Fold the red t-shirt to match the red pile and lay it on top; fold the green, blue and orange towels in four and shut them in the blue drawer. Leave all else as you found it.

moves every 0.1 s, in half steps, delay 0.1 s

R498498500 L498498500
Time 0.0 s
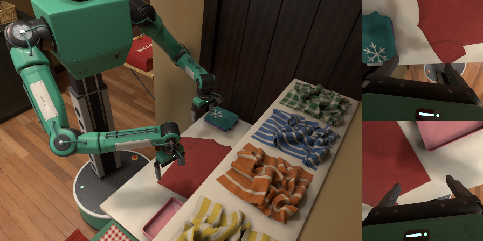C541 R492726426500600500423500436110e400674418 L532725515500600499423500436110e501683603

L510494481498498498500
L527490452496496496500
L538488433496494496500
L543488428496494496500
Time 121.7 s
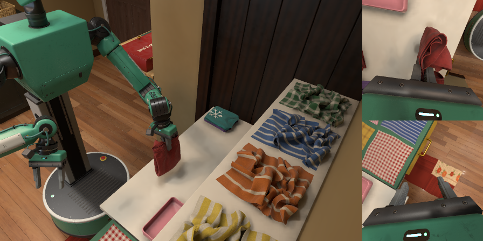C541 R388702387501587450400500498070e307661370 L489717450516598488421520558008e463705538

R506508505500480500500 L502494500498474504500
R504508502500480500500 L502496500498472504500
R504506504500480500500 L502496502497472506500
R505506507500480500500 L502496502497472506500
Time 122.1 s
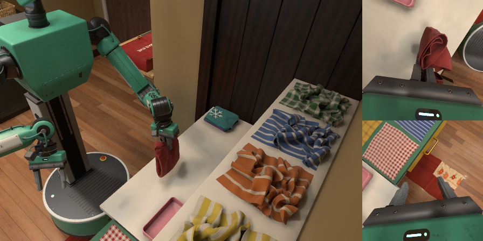C541 R389705387508587451401500483070e303660371 L490716449515598489410518540008e460706535

R506508505500480500500 L504496502498472504500
R506508505500482500500 L502494500498472504500
R506506505500482500500 L502494500497472506500
R506506505500480498500 L502494502497474506500
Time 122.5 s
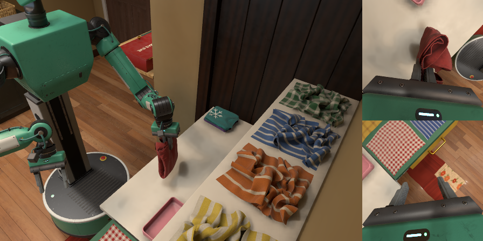C541 R391707388515587453405500469070e300659371 L490715449513599490403515519008e458707531

R506508505500480498500 L502496502498474504500e507492495
R503508506498480500500 L502496502498472504500e516488501
R505508507500480500500 L504494502497472506500e516488499
R505508507500482500500 L504494500497472506500e512488497
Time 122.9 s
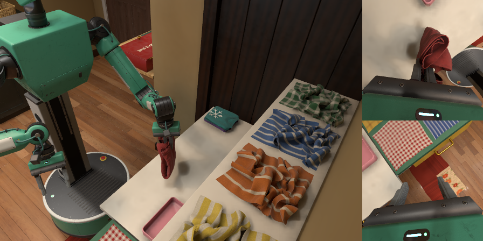C541 R392709389523587456411500454070e297658372 L491715449511599491401511498008e460705531

R506506505500484500500 L502496500497476510500
R505506507498484500500 L502496500495480516500e502496496
R507506509498486500500 L500498500492480517500
R509506509500486498500 L502496502492480517500e500498496
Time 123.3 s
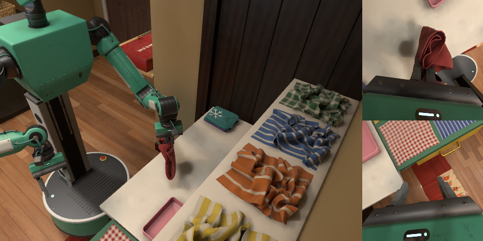C541 R393711389528586458417500444070e295657372 L492714448503599489402501481008e460705530

R509506507500486498500 L502496500492480519500
R505506507498486500500 L502496500492480519500e506494501
R505506509498486500500 L500498500492480517500e513492509
R507508509500486498500 L504496500492480517500e517492512
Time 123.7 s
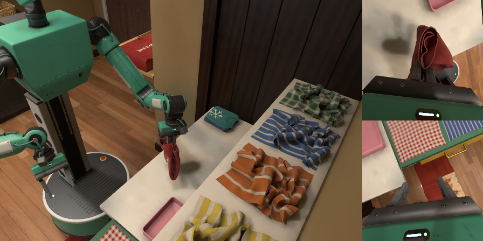C541 R395713390533586461423500436070e294657372 L492714448491598483407486467008e461704531

R507508509500484498500 L504496500492480517500e517492512
R507506509500484500500 L502494498492480517500e515492511
R507506507498486500500 L502494498492480517500e515490513
R507506507498486500500 L502496500492480519500e515492515
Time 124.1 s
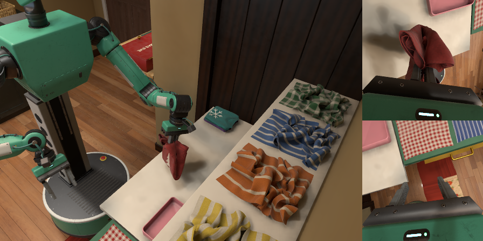C541 R397715392538586465431500427070e293657373 L493713447481595476415472455008e465702534

R505506509500486498500 L502496500492480519500e515494515
R505506509500486498500 L504494500492480517500e515494515
R507506509498486500500 L502494498492480517500e514492517
R507508509498486500500 L504496498492480517500e512492519
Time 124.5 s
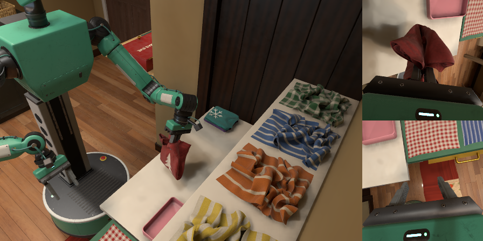C541 R398717393542585469440500420070e292657373 L493713446473591468428459445008e468701539

R507508509500486500500 L504496500492480519500e510494517
R507506507500486498500 L504494500492480519500
R507506507500486498500 L504494498492480517500
R505506509500484500500 L502494496492482517500
